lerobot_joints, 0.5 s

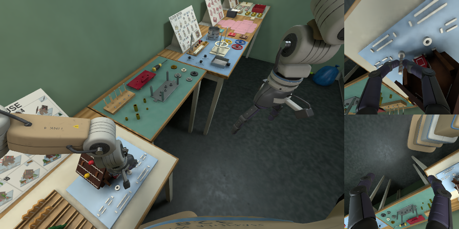R joints 134 53 -121 132 -77 22 68, 295 -332 311, 0 0 -100, -11 99 0, 123, tips 0 -70 146, 0 70 147. L joints 82 2 -120 91 -60 -20 102, 365 95 59, 20 1 -98, -23 97 -4, 4, tips 0 9 146, 0 -11 146. Torso joints 658. Base. Camera 91 -22 673, 63 -17 -76, -26 -97 0
{"right_j1.pos": 133.7, "right_j2.pos": 52.9, "right_j3.pos": -121.0, "right_j4.pos": 131.9, "right_j5.pos": -77.2, "right_j6.pos": 21.8, "right_j7.pos": 68.1, "right_grip.pos": 98, "right_thumb_x.pos": 0.0, "right_thumb_y.pos": -70.1, "right_thumb_z.pos": 146.4, "right_index_x.pos": 0.0, "right_index_y.pos": 69.5, "right_index_z.pos": 147.0, "left_j1.pos": 82.0, "left_j2.pos": 1.8, "left_j3.pos": -120.3, "left_j4.pos": 90.8, "left_j5.pos": -59.6, "left_j6.pos": -20.2, "left_j7.pos": 102.3, "left_grip.pos": 3, "left_thumb_x.pos": 0.0, "left_thumb_y.pos": 8.9, "left_thumb_z.pos": 145.9, "left_index_x.pos": 0.0, "left_index_y.pos": -11.3, "left_index_z.pos": 146.3, "t1.pos": 658.2, "forward.pos": 0.0, "left.pos": 0.0, "turn_left.pos": 0.0}

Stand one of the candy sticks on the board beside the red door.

{"right_j1.pos": 133.7, "right_j2.pos": 52.9, "right_j3.pos": -121.0, "right_j4.pos": 132.0, "right_j5.pos": -77.2, "right_j6.pos": 21.8, "right_j7.pos": 68.1, "right_grip.pos": 97, "right_thumb_x.pos": 0.0, "right_thumb_y.pos": -69.7, "right_thumb_z.pos": 146.3, "right_index_x.pos": 0.0, "right_index_y.pos": 69.5, "right_index_z.pos": 147.0, "left_j1.pos": 80.8, "left_j2.pos": 1.6, "left_j3.pos": -120.9, "left_j4.pos": 89.3, "left_j5.pos": -58.5, "left_j6.pos": -20.7, "left_j7.pos": 101.3, "left_grip.pos": 0, "left_thumb_x.pos": 0.0, "left_thumb_y.pos": 3.5, "left_thumb_z.pos": 144.1, "left_index_x.pos": 0.0, "left_index_y.pos": -3.2, "left_index_z.pos": 143.4, "t1.pos": 658.3, "forward.pos": 0.2, "left.pos": 0.1, "turn_left.pos": 0.0}
